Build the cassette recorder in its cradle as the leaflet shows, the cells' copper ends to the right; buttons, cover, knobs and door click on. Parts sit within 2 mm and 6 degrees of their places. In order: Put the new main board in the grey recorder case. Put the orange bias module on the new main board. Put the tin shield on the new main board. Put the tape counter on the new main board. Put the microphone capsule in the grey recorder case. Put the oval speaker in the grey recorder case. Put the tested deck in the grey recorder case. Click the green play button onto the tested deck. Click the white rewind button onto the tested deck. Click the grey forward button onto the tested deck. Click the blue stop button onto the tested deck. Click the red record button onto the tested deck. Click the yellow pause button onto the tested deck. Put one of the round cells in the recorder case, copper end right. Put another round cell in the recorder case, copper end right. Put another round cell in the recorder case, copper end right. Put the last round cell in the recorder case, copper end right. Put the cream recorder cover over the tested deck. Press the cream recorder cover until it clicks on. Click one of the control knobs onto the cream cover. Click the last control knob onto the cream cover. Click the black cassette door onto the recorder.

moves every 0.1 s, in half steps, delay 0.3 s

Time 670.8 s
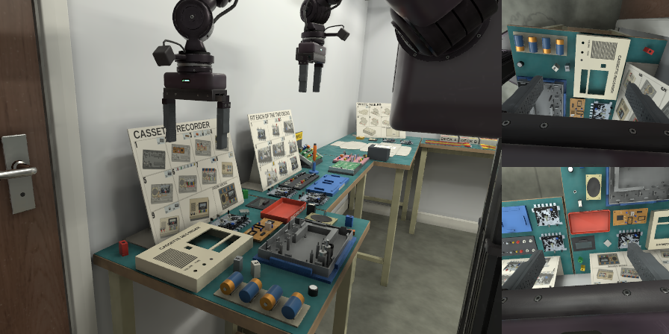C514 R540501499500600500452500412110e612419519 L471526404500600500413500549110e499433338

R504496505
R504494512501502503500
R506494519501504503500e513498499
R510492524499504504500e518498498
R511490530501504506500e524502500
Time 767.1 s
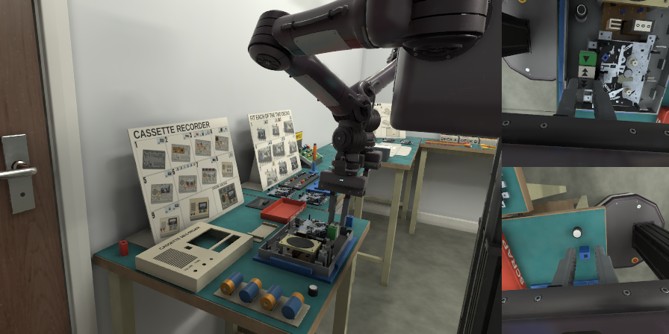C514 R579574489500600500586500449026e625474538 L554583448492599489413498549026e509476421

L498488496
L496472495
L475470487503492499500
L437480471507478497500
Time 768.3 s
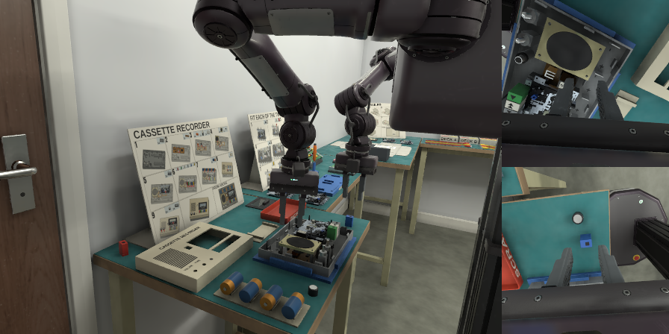C514 R573578482500600500586500450034e609477539 L517579433499600499400499507030e485468382

L385504452511462502500e502514399
L383506451511462502500e507510415
L383504455512462504500e511502432
L384502457511460505500
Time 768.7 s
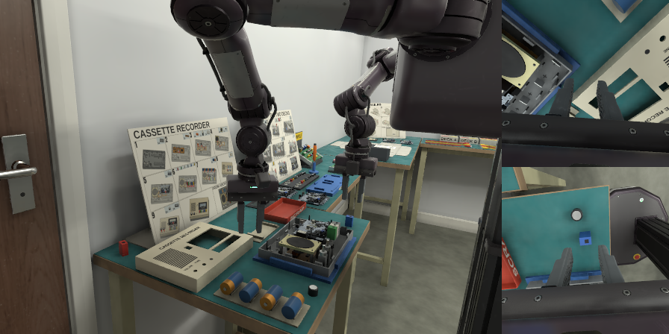C514 R573578481500600500586500449034e609477539 L492580423498600506402499478030e484470358

L383502458509460504500
L382504467509462504500
L379502482508466506500
L379502499505474506500e490508539
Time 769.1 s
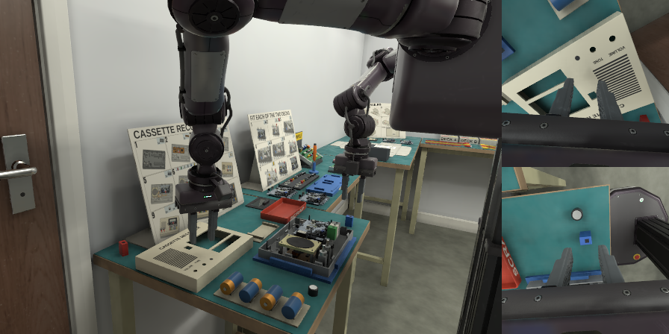C514 R573578481500600500586500449034e609477539 L462582412492599513415500447030e487471345

L388500522504484505500
L402498537
L422498539502498501500
L438496537
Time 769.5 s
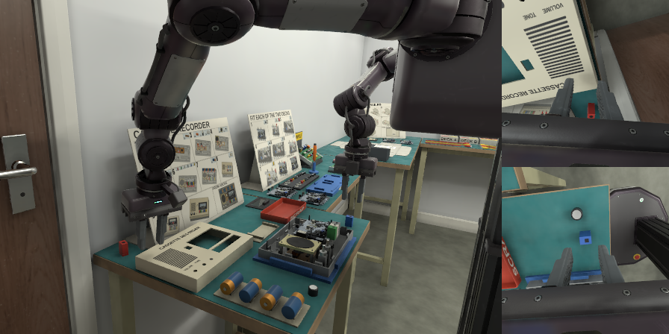C514 R573578481500600500586500449034e609477539 L436582414487598515425500433030e485473351

L455500530
L475504526499500502500
L489504516
L497500508
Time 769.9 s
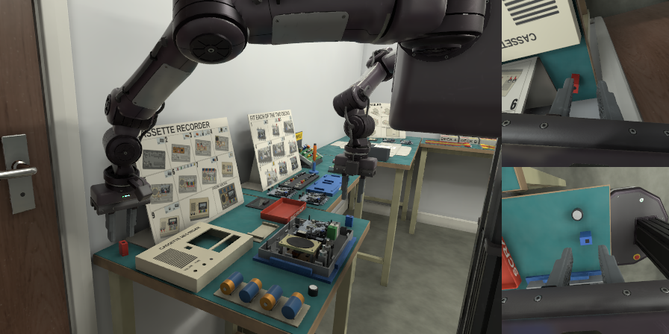C514 R573578481500600500586500449034e609477539 L424582421487598516426501433030e484478366

hold
hold
R503524499500498500500 L502498497
R502550501500496500500
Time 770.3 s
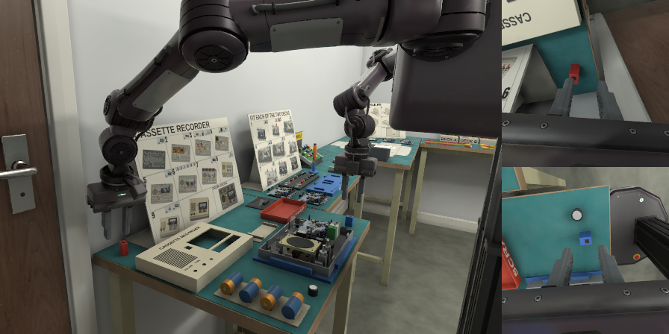C514 R573578481500600500586500449034e609477539 L422583424486598515426500433030e484479371

R503554499
R503544499
R503532499
R501522498
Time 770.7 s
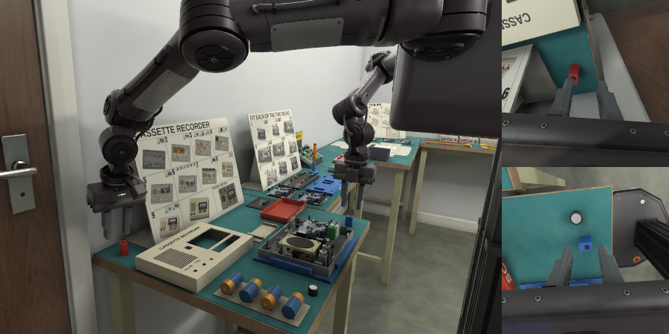C514 R574588482500600500587500451034e607481538 L422583423486598515426500433030e484479370

R501510498502500501500
hold
hold
hold
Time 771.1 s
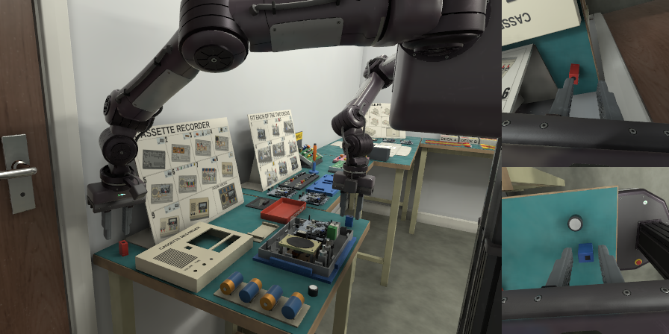C514 R574592482500600500587500451034e606484538 L422583423486598516426500433030e484479370

hold
hold
R500500500
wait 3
R503500499500500500466
hold
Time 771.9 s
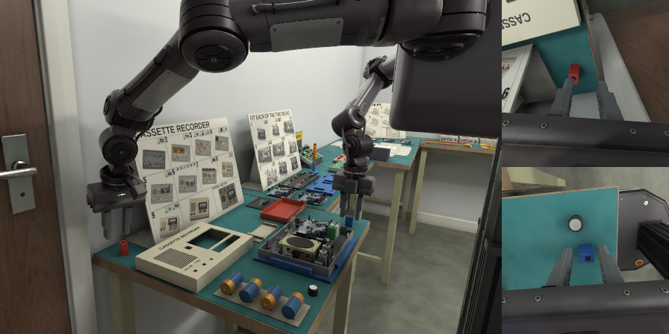C514 R574592482500600500587500451034e606484538 L422583423486598515426500433030e484479370

hold
hold
hold
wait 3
R501490498
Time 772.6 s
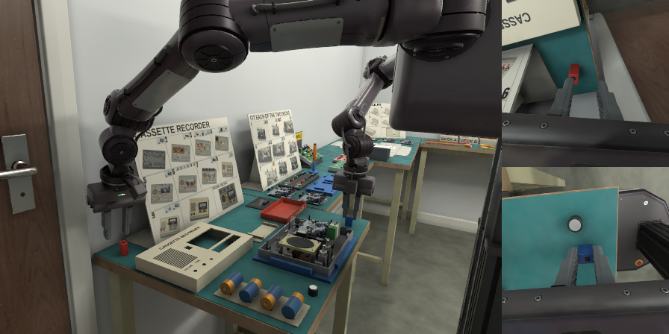C514 R574592482500600500587500451019e606484538 L422583423486598515426500433030e484479370

R501472498
R495454487e483480503
R484440467e450478499
R468440444
R452450421501498498500
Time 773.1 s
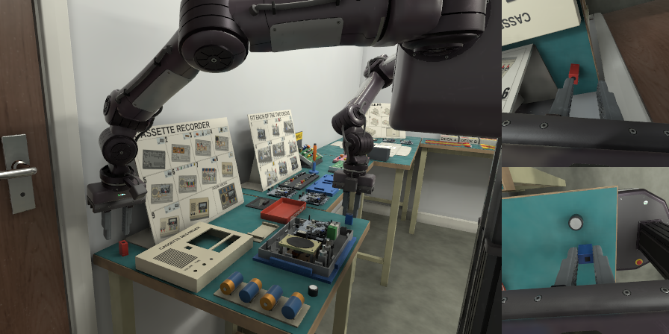C514 R573588481500600500587500451019e606481538 L422583423486598515426500433030e484479370

R447464408
R449474409e363496435
R459488423e389484436
R473504445e431496452
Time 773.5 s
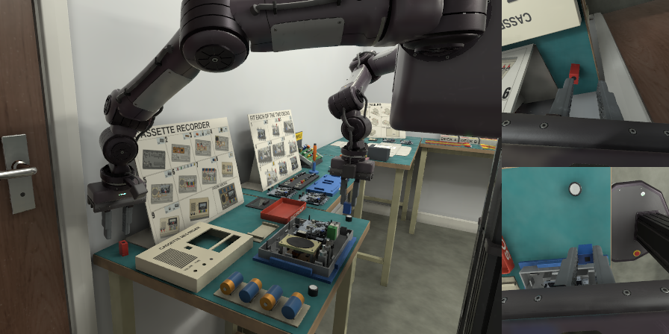C514 R565576468500600500588500452019e581481532 L422583423486598515426500433030e484479370

R486518468e468510473
R496526488
R501526498
R503522502
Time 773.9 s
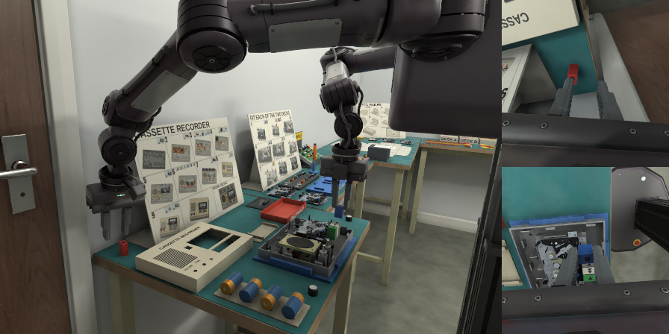C514 R557575453500600501588500452019e563481520 L422583423486598516426500433030e484479370

R502514501
hold
hold
hold
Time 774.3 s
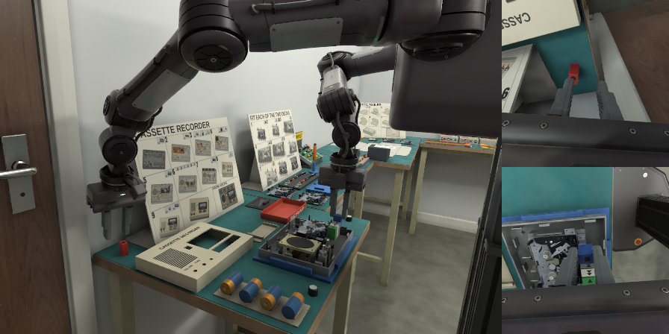C514 R556581452500600500588500452019e564484520 L422583423486598516426500433030e484479370

hold
hold
R504498501
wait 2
R502500501
hold
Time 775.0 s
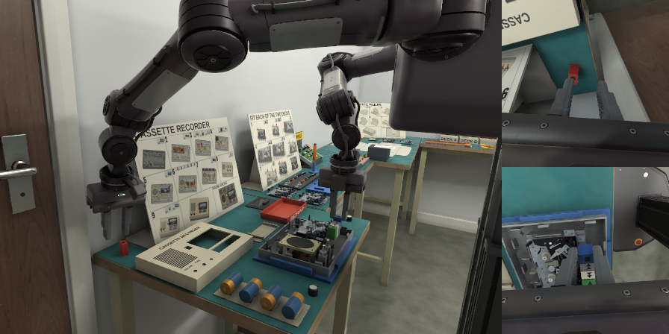C514 R556581453500600500588500452019e564484520 L422583423486598516426500433030e484479370

hold
R502500497
R503502495498500499500
R502502497
R503502499
R503504499
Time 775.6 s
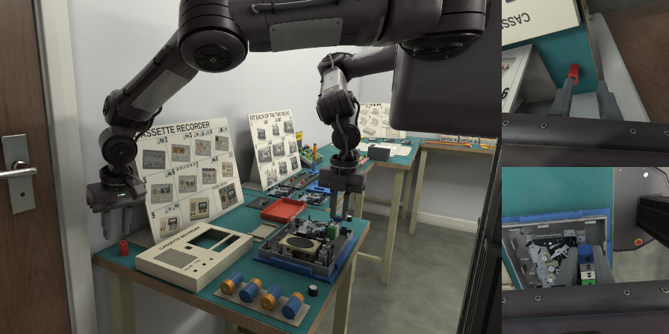C514 R556581452501600500588499452019e564484520 L422583423486598516426500433030e484479370

R503508499
R502508501
R502506501
hold
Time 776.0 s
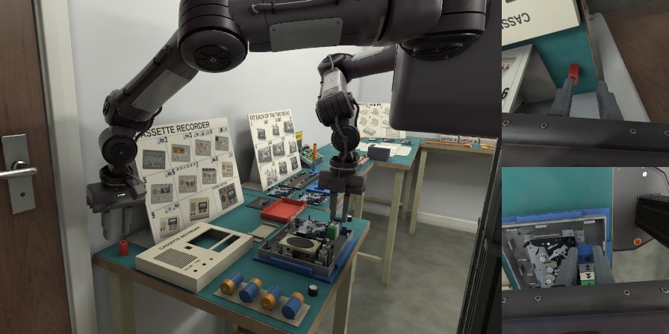C514 R556582452501600500588499452019e564485520 L422583423486598516426500433030e484479370

hold
R503504499 L503500499500500500532
R503508499 L502502501
R502510501 L502508501
L501512503500502500500
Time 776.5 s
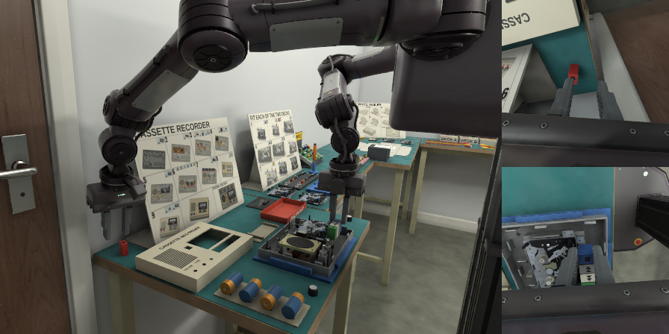C514 R556583452501600500588499452019e564485520 L422583423486598516426500433030e484479370

R502506501 L501516503
R502502501 L499520504
R502500501 L499524504500502500500
L500526507
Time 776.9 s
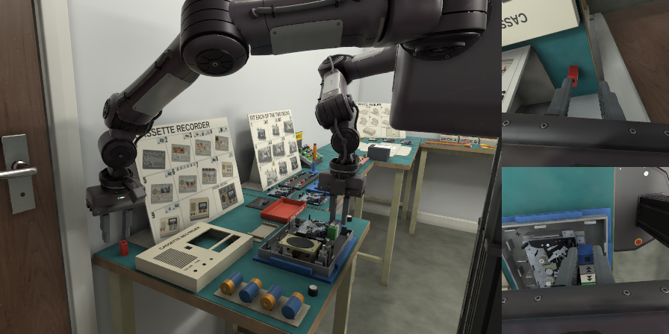C514 R556583452500600500588500452019e564485520 L422586424486598516425500434049e485482373

L499526504
L499526504
L499522504
L502516504
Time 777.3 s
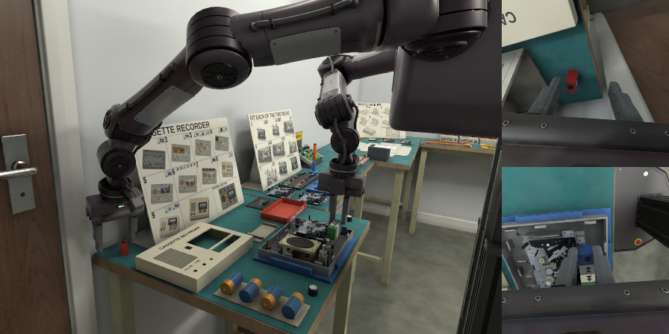C514 R556583452501600500588499452019e564486519 L421592425487598516424501435062e487487378

L503508499
hold
L504496498
hold
